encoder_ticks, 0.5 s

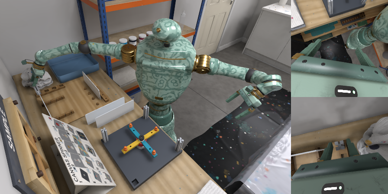R joints 89 96 -96 40 131 -57 -8, 291 -887 130, 42 -37 -83, -65 -76 1, 44. L joints -25 80 61 110 163 -122 -9, 360 411 274, 15 -54 -83, -96 -27 1, 110. Torso joints 287. Base. Camera 1084 52 934, -72 -12 -68, -20 98 4
3055,3141,961,2499,3536,1405,1958,44,1769,2958,2737,3304,3904,662,1940,110,287,0,0,2048

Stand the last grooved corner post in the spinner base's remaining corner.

3046,3130,927,2484,3577,1428,1930,44,1769,2958,2737,3304,3904,662,1941,110,287,0,0,2048
